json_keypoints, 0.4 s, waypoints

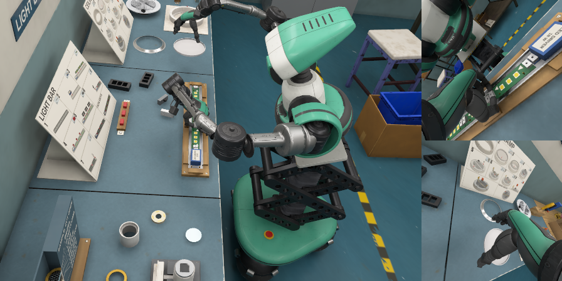R 530 -437 922, -1 0 -100, 86 -51 -1, 96, tips 15 -12 123, 21 106 124, 4 106 125, -13 107 122, -28 104 102. L 473 20 798, 1 -13 -99, 100 -9 3, 6, tips 18 -31 107, 18 -59 108, 7 -44 63, -10 -43 56, -22 -42 51. Base. Camera 569 1169 1852, -10 -71 -69, -99 2 12
{"right": {"points": [530.3, -437.5, 1041.6, 479.6, -407.7, 922.0, 579.5, -466.7, 921.2], "thumb": [15.0, -12.0, 123.1], "index": [21.1, 105.7, 124.2], "middle": [4.0, 106.3, 125.3], "ring": [-12.5, 106.7, 121.6], "little": [-28.1, 104.4, 102.2]}, "left": {"points": [471.1, 36.1, 916.7, 485.4, 19.2, 798.1, 460.0, 21.6, 797.4], "thumb": [18.3, -31.4, 107.4], "index": [18.2, -59.3, 107.6], "middle": [6.6, -44.5, 63.0], "ring": [-10.3, -43.0, 56.0], "little": [-21.9, -41.6, 51.1]}, "base": [0.0, 0.0, 0.000]}

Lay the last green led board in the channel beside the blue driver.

{"right": {"points": [530.4, -437.5, 1041.7, 479.7, -407.7, 922.1, 579.6, -466.7, 921.3]}, "left": {"points": [470.7, 36.2, 919.3, 488.9, 18.8, 800.8, 455.9, 22.0, 799.9], "thumb": [18.3, -27.0, 107.4], "index": [17.2, -64.7, 107.4], "middle": [6.6, -44.6, 63.0], "ring": [-10.5, -43.3, 55.9], "little": [-21.3, -41.2, 51.4]}}
